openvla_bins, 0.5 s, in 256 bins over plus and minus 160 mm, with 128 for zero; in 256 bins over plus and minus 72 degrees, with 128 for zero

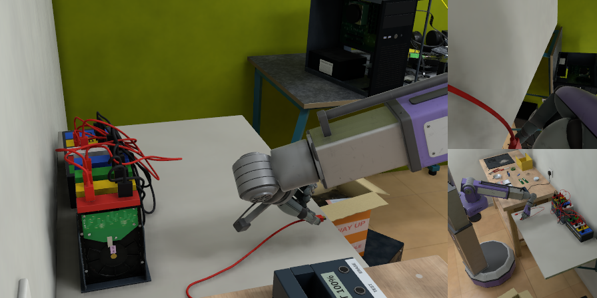R 175 133 1019, 73 59 34, -11 -39 92, 0, tips 15 35 121, 16 62 122, 7 33 74, -8 29 67, -17 31 58. Base. Camera 604, 2 -90 -43

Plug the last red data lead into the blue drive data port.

127 128 130 128 128 128 0 128 128 128 128 128 128 128 128 128 128 128 128 128 128 128 108 34 128
